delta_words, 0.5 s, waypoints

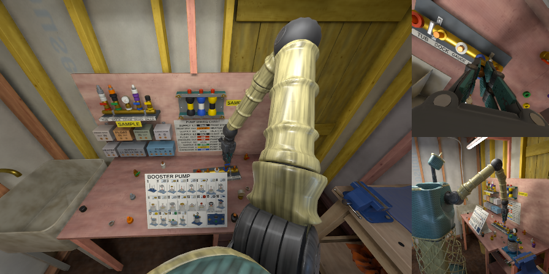R 143 667 674, 1 100 -1, 92 0 39, 11. Base. Head -49 35. Camera 822, 0 58 81, 100 0 0

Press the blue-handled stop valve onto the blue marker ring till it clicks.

R left 2 down 12 near 1 cw 1 close 10 B500500500 E500500
